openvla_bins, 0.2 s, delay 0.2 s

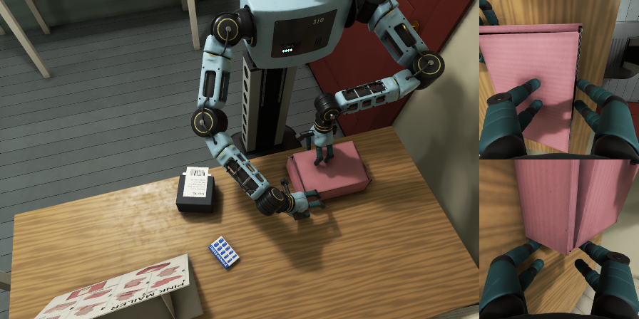R 247 159 1172, 71 16 69, 65 -53 -55, 51, tips 19 -34 131, 19 33 131, -19 33 131, -19 -33 131. L 274 -21 1213, 4 62 78, -25 -75 61, 52, tips 19 33 131, 19 -35 131, -19 -35 131, -19 33 130. Base. Camera 1140, 0 -50 -87

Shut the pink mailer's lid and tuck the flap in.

117 134 115 128 132 136 117 128 128 128 128 128 128 128 128 128 128 128 128 128 120 116 124 129 128 124 128 128 128 128 128 128 128 128 128 128 128 128 128 128 128
